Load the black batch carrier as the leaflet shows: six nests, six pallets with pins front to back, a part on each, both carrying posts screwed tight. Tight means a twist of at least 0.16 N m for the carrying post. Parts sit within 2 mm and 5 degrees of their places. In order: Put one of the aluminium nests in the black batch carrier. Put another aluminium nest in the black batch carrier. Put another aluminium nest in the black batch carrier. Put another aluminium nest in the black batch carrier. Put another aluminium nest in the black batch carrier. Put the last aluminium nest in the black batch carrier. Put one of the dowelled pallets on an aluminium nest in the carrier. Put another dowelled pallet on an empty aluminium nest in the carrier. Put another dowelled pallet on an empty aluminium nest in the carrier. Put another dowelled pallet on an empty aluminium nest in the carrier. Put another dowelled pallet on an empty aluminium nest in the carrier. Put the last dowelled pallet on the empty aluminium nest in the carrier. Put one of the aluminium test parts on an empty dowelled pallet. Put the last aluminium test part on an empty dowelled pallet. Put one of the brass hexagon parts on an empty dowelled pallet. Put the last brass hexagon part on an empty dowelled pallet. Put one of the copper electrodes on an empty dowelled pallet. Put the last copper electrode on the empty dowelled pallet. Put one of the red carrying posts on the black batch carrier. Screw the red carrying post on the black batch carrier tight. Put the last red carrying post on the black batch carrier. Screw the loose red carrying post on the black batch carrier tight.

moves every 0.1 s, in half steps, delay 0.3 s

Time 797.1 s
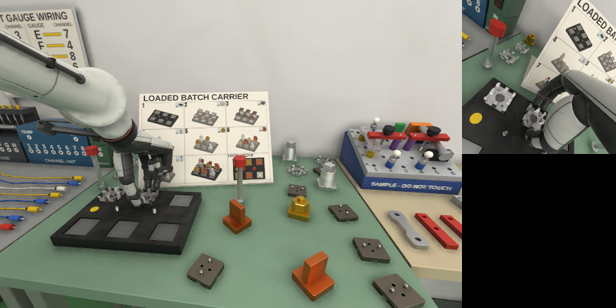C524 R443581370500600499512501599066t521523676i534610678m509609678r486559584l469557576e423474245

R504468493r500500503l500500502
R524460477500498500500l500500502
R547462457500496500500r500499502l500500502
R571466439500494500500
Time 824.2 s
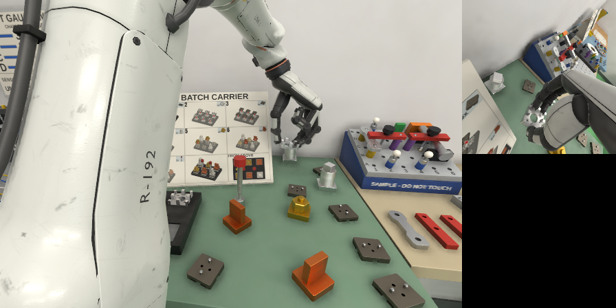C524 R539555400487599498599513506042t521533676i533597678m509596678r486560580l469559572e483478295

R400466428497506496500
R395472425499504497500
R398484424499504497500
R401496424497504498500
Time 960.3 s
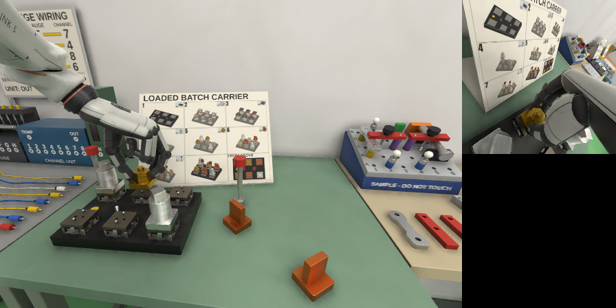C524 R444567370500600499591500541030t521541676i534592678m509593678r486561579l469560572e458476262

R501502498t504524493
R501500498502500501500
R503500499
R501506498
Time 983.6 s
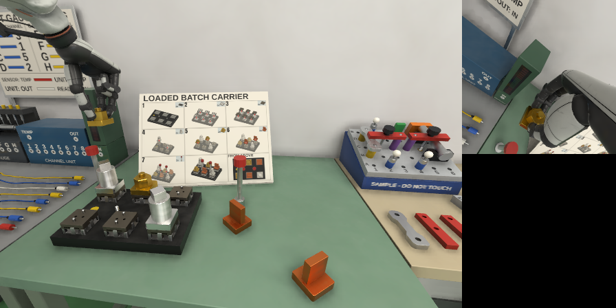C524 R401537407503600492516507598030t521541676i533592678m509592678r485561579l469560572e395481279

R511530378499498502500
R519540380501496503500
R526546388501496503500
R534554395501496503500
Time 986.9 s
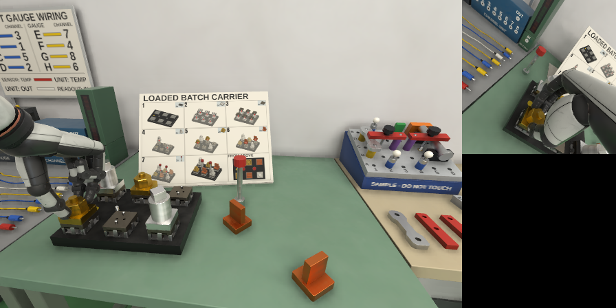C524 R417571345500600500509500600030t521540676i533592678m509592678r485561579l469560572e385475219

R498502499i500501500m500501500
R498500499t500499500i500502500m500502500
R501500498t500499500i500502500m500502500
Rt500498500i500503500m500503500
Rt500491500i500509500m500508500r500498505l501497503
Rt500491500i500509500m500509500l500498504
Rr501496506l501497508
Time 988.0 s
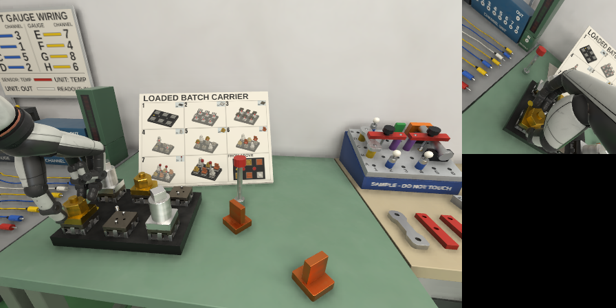C524 R417571344500600499509501600053t521529676i533603678m509604678r486558585l469557577e385475219

R512442500500502500500r500500503l500500502
R530426501500508500500l500500502
R566432505500518500500
R601450508499526502500l501499502
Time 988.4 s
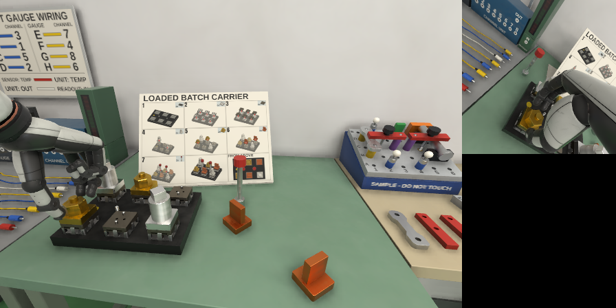C524 R417568345500600499509501600054t521529676i533604678m509604678r486557592l469556581e385475218

R622470511499532502500
R627482511498534499500
R625490510499534497500
R626494509500534496500
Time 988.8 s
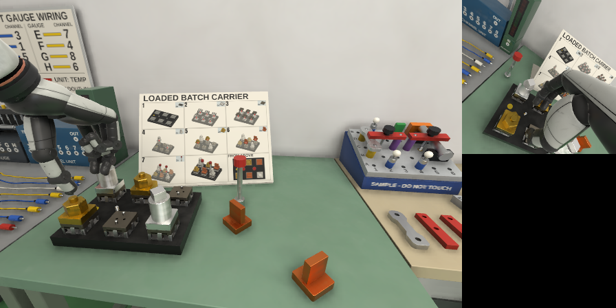C524 R430554346499600500521500598054t521529676i533604678m509604678r486557594l469556584e383475221

R626498509500534496500
R628500510499534497500
R629502511500536496500
R626504509500534496500
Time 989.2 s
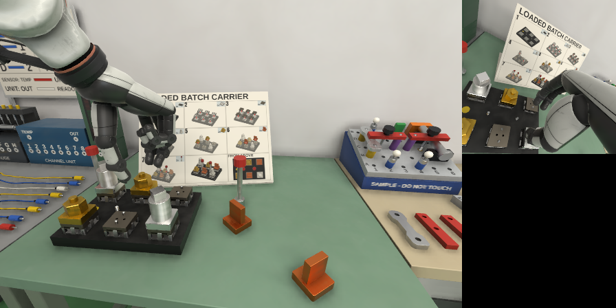C524 R457551348498600500545501589054t521529676i533604678m509604678r486557594l470555584e388472233

R619516509500532496500
R612536508500530496500
R579568506500522496500
R545588502500512496500
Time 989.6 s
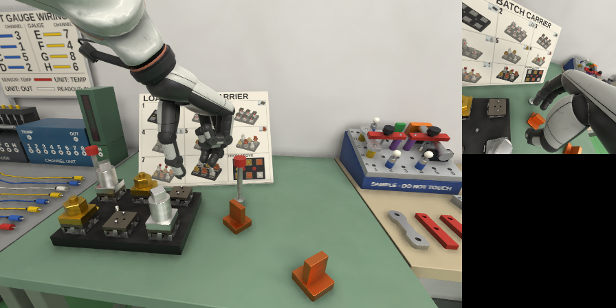C524 R485551350498600500566502575054t521529676i533604678m509604678r486557594l470555584e399472247

R516576500501506494500
R503546499
R498522499
hold
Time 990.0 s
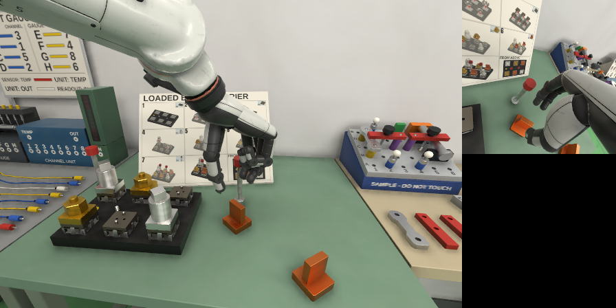C524 R503567352498600499578502563054t521529676i533604678m509604678r486557594l470555584e410475257

R499500497500500500500
hold
hold
R498498499
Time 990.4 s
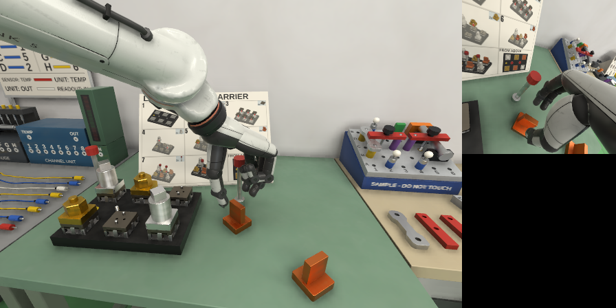C524 R503571352500600500578500562054t521529676i533604678m509604678r486557594l470555584e411475257

hold
hold
R498498499
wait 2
R498508499t500505500i500494500m500494500
R498520499t500511500i500488500m500488500
R498534499t500507500i500493500m500493500
R498540499t501506499i500497499m500497499r500500499l500500499
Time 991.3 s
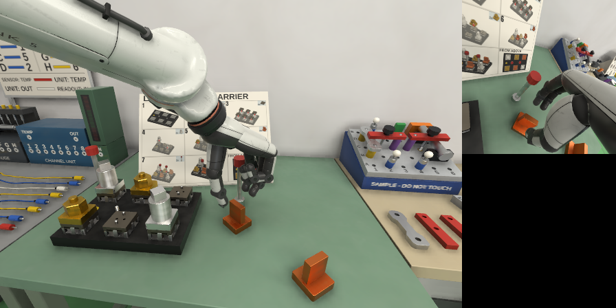C524 R503571352500600500578500562054t521529676i533604678m509604678r486557594l470555584e411475257

R498534499t500499501i500498500m500497500r500501500l501500500
R498524499t500502500r500501500
Rt500502500r500500501l500500501
R499502497t501509498i500495499m500496498r500500498l500500499
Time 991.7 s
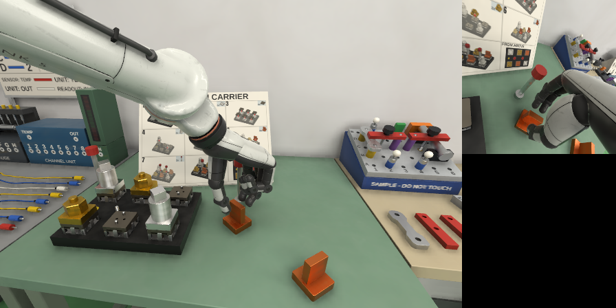C524 R503578352499600500578501562036t521538676i533595678m509595678r486557594l470555584e412476259

Rt500501500i500499500m500500499r500499500l500500501
R498498499t499500501m500501500
Rt499498501i500498500m500499501r500500501l500500501
Rt500503501i500495500m500497501
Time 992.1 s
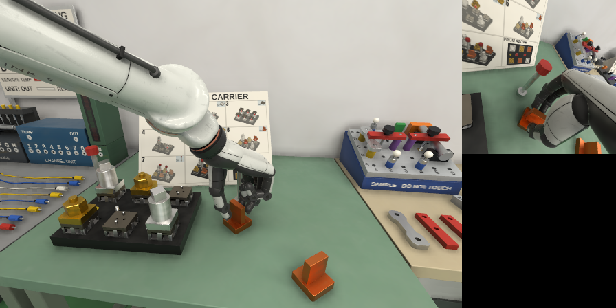C524 R503581352499600500578500562029t522541676i534592678m509591678r486557594l470556584e413476260

Rt500505500i500495500m500495500
Rt500506500i500495500m500495500
Rt500506500i500495500m500495500
Rt500505500i500495500m500495500
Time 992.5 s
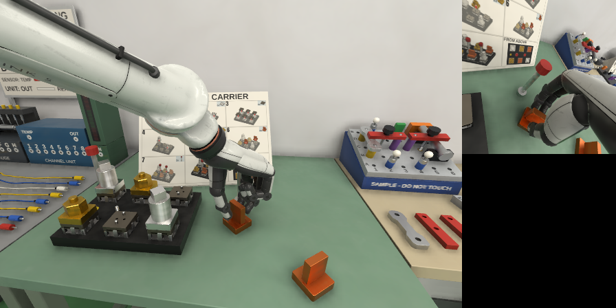C524 R503581352499600500578500562024t522543677i534587678m509589678r486557594l469555585e413476260

Rt500505500i500499500m500495500
Rt500505500m500498500
Rt500504499i499496499m500498499
Rt501514495i498490497m499493496r500501496l501500497
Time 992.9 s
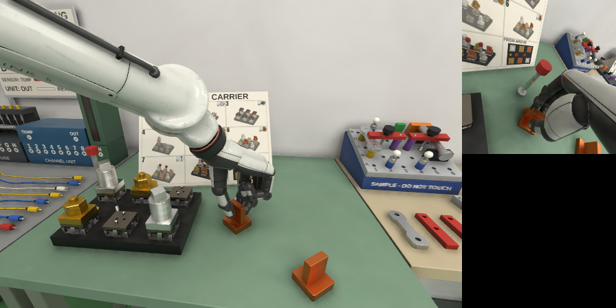C524 R503581352500600500578500562012t522550677i534583679m509583678r486557594l469555585e413476260

Rt502523491i498486495m499488494r500500496l501501496
Rt503526490i498485495m499487494r500500496
Rt503526490m499487494r500500496l501501496
Rr500500496
Rr500500496l501501497
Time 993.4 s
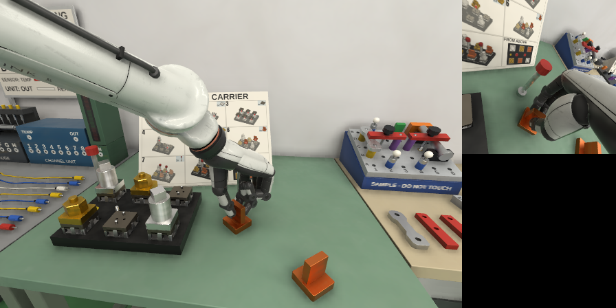C524 R503581352500600500578500562008t522552676i534582678m509582677r486557590l470556581e413476260

R499494497r500501496l500501497
R499480497
R498460499r499501496l500501497
R495424502500498500500
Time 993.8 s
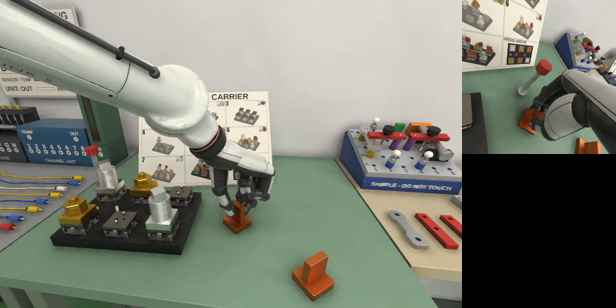C524 R503581352500600500578500562008t522552676i534581678m509582677r486557586l470557578e413476260

R484398500500492500500r499501497l500501497
R461390501500480500500
R436406503500466500500r500502498l500501498
R419442514500454500500
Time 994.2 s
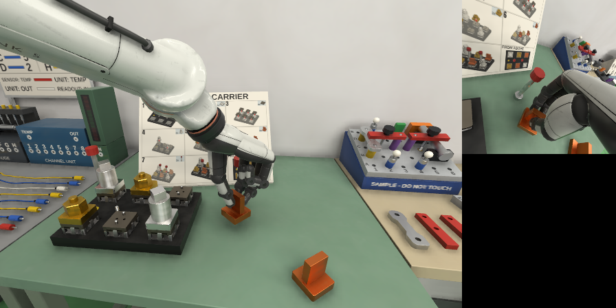C524 R502571352499600500578501563008t522552676i534581678m509582678r486558582l469559574e411476258

R408476524500446500500
R405498538501442503500
R412504547501442503500
R425514552501448503500
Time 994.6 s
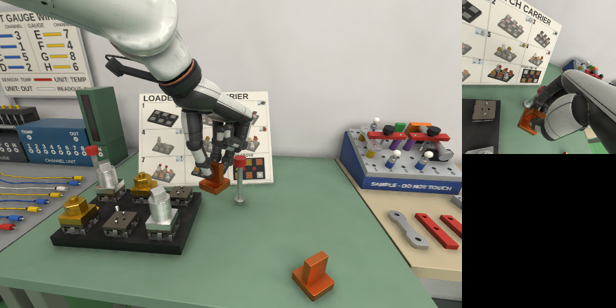C524 R485555355501600500553500585008t522552676i534581678m509582678r486560580l469560572e402473250

R439526551500456504500
R460532535502472505500
R482528515503488504500i497485494r499501499
R495514502
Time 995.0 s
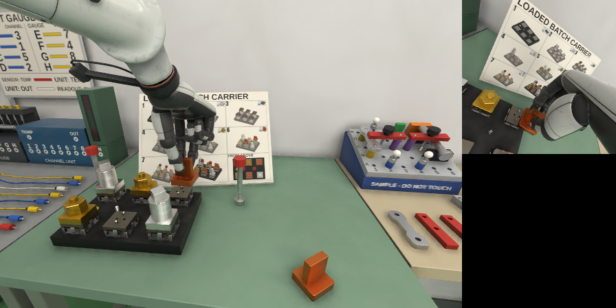C524 R469559366501600499516501599008t522552676i534581678m509582678r486560580l469560572e404474254

hold
R501494498502500501500
hold
hold
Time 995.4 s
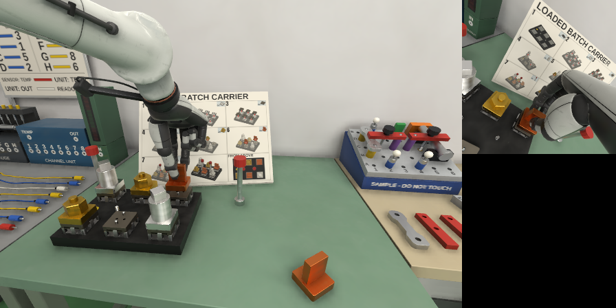C524 R466564368499600499511501599008t522552676i535581678m509582678r485561579l469560572e406474256

R498504499500502500500
R500510500500504500500
R500508500500504500500
R499502497
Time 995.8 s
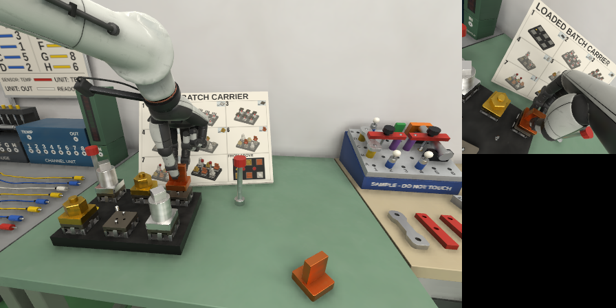C524 R466564368499600500511500599008t521552676i535581678m509582678r485561579l469560572e406474256

R497500496
R499502497
R498508499
R498514499
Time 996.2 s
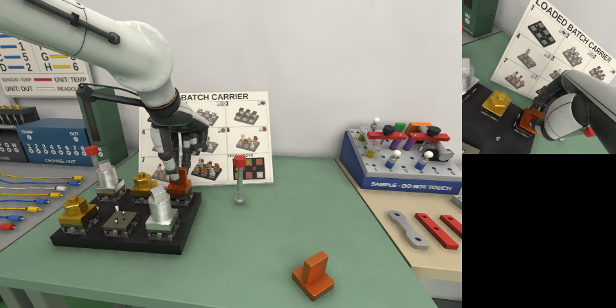C524 R467566368499600500513501599008t521552676i535581678m509582678r485561579l469560572e406475257

hold
R499502497
hold
hold
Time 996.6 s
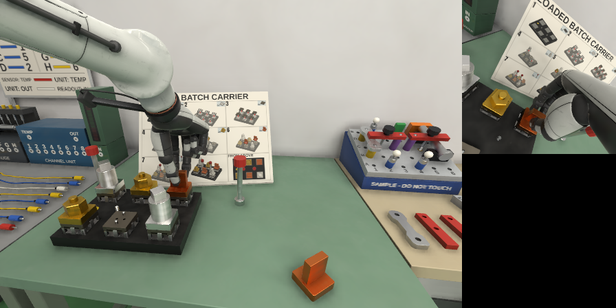C524 R466568368499600500513500599008t521552676i534580678m509581677r485561579l469560572e406475257

R499504497t502514496i498493498m500494498
Rt500499500i500499500m500499500
R499502497i500501500m500501500
R498500499t500499500i500501500m500502500
Rt500499500i500502500m500502500
Rt500498500i500503500m500503500
Rt500491500i500510500m500508500r500500504l501498504
Rr500498505l500498504
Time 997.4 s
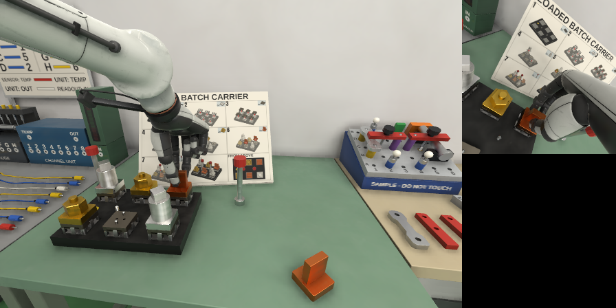C524 R466568368499600500513500599013t521549677i535582678m509584678r485561579l469560572e406475257

Rt500494500i499506500r500497510l501497508
Rl500499505
R501496498r500500505l500501504
R501484498r500500503l501500502
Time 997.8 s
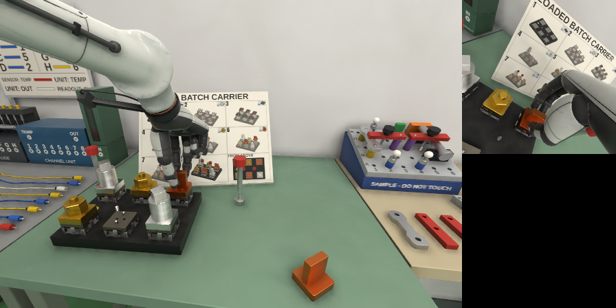C524 R466568368499600500513500599029t521541677i534592678m509591678r485559584l469558576e406475257

R501468498r500500503l501500502
R504454493
R515446485500496500500r500500502l500500502
R540452465500488500500
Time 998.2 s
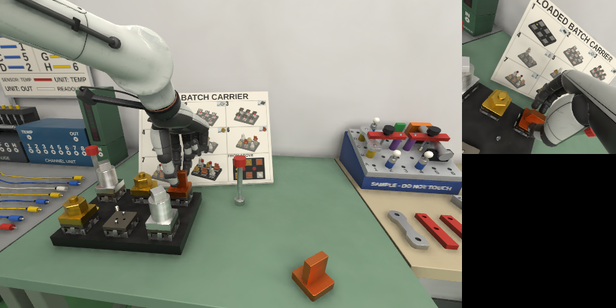C524 R467566368499600500513500599030t521540677i534592678m509592678r485558591l469557581e406475257

R564468447500482500500l501499501
R587480432500478500500l501499501
R594486427499476502500
R596492423499476502500
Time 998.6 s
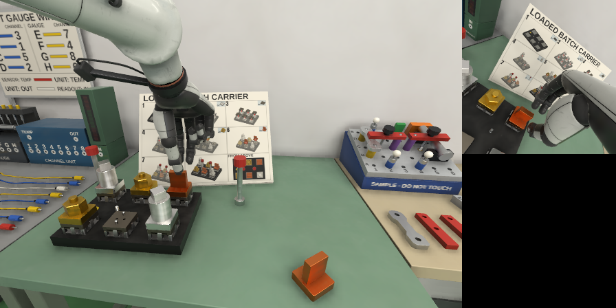C524 R473556363500600500507500600030t521540677i534592678m509592678r486558593l469557583e406474255

R596498423497476501500
R596500423497476501500
R596502423497476501500
R599508422497474501500
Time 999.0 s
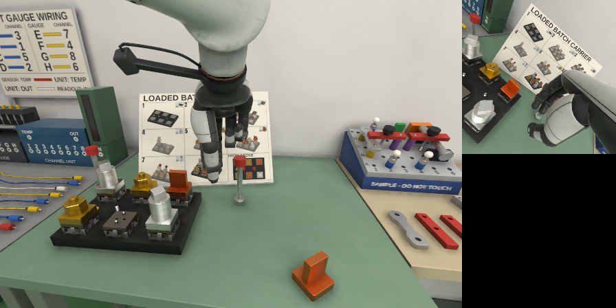C524 R496553345500600501486499599030t521540677i534592678m509592678r486557594l470556584e419478257

R595514425497476501500
R592526426497476501500
R589536426498476499500
R575552439498482499500
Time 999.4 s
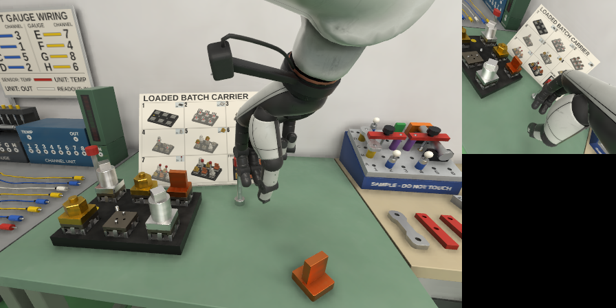C524 R517554329500600501468499595030t521540677i534592678m509592678r486557594l470556584e438486259

R556564453497486501500
R530556475497492501500
R510540490
R502518497
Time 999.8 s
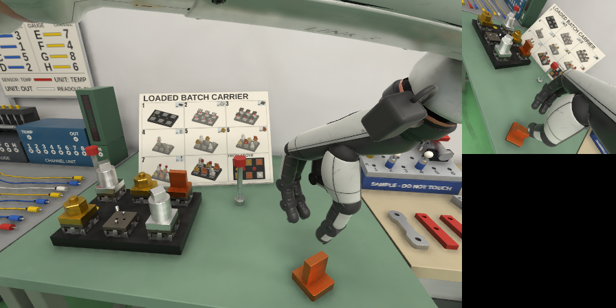C524 R534565316499600501454499589030t521540677i534592678m509592678r486557594l470556584e455500258

hold
R498498499
hold
R498500499
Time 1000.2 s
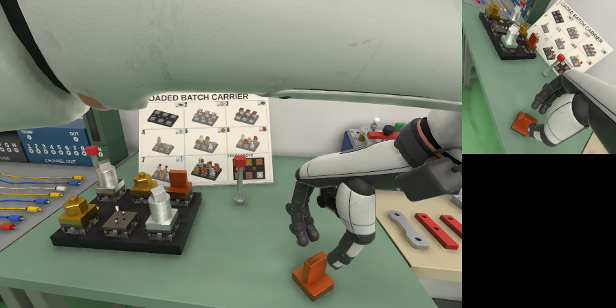C524 R536570314499600500453500588030t521540677i534592678m509592678r486557594l470556584e457502258

R498508499500498500500
R496520500
R495534502
R495542502
R496536500
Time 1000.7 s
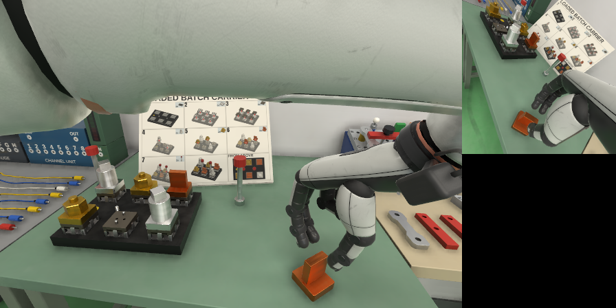C524 R535572314499600500453500588030t521540677i534592678m509592678r486557594l470556584e457502258

R496524500
R497510498
hold
hold
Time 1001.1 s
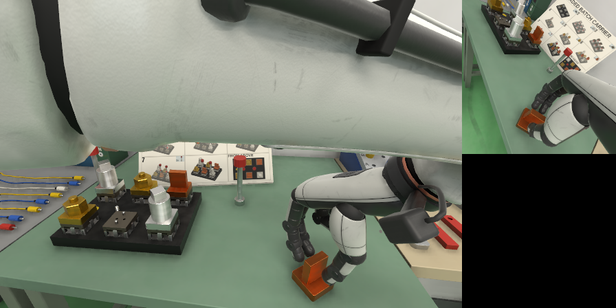C524 R535580315499600500453500588030t521540677i534592678m509592678r486557594l470556584e457502259

hold
Rt500504500i500496500m500497500
Rt500506500i500494500m500495500
Ri500494500m500495500
Rt500505500i500493500m500495500
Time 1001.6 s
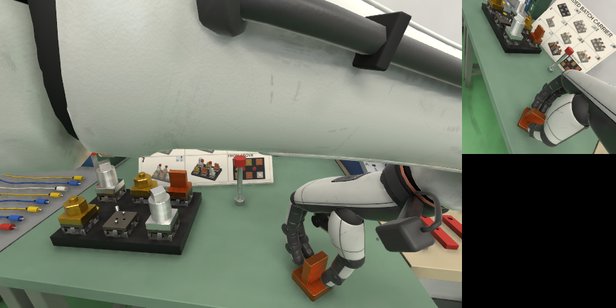C524 R535581314499600500453500588029t521541677i534591678m509591678r486557594l470556584e457502259

Rt500505500i500494500m500495500
Rt500505500i500493500m500495500
Rt500505500i500498499m500495500
Rt500500499m500495500
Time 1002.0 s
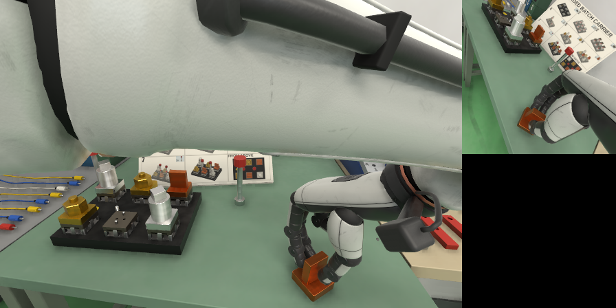C524 R535581314499600500453500588016t521547677i534584679m509585678r486557594l470556584e457502259

Rt501510497i499492498m500496498r500500499l500500499
Rt502520493i498487496m499492495r500500496l501500496
Rt503529489i497484494m499489493
Ri497485494m499489494r500500496l501501496
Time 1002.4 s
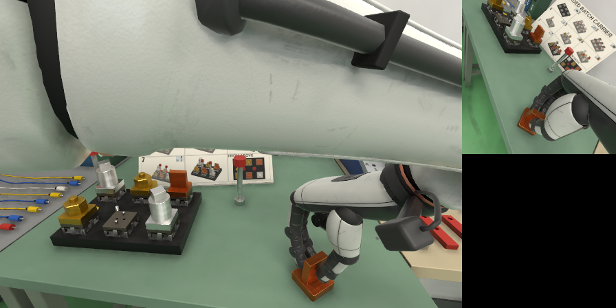C524 R535581315499600500453500588011t521549677i534581678m509581679r486557593l470556584e457502259

Rt503528490r500500496l501501497
Rr500501496l501501497
Rr500501496l500501497
hold
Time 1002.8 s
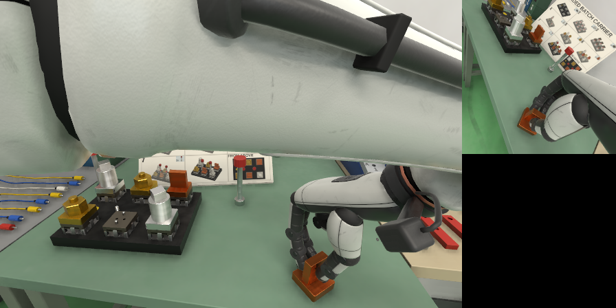C524 R535581314499600500453500588008t521551676i535580678m509581677r486557589l470557580e457502259

Rr500501496l500501497
R498494499
R498480499i496485495r500501496l500501497
R497460501
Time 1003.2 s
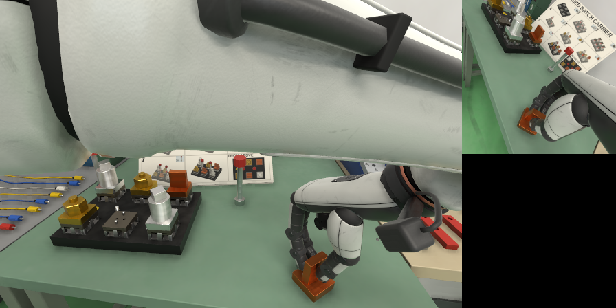C524 R535581314499600500453500588008t521551676i535580678m509581677r486558584l469558576e457502259

R493428501m499488495r499502498
R485400503500502500500
R470384508500506500500
R454386513500508500500
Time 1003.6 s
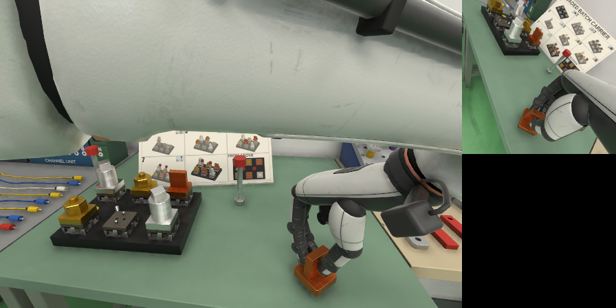C524 R534574314499600500453500588008t521551676i534580679m509581678r486559580l469559573e456501258

R432396519500512500500
R416414524500516500500
R402432528500518500500
R394448530499518502500
